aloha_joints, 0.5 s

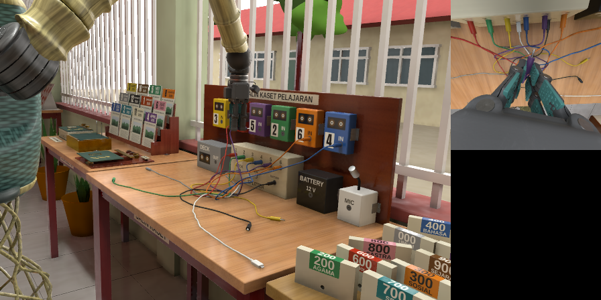R joints 138 14 11 97 -25 -45 52, 788 -248 247, 0 0 -100, -57 -82 0, 10. Torso joints 689. Base. Camera -325 -1123 425, 76 63 -18, 64 -76 3
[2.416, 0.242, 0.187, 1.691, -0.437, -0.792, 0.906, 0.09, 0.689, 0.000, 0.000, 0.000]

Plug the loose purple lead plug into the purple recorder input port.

[2.247, 0.239, 0.323, 1.435, -0.505, -0.913, 0.620, 0.00, 0.690, 0.000, 0.000, 0.000]
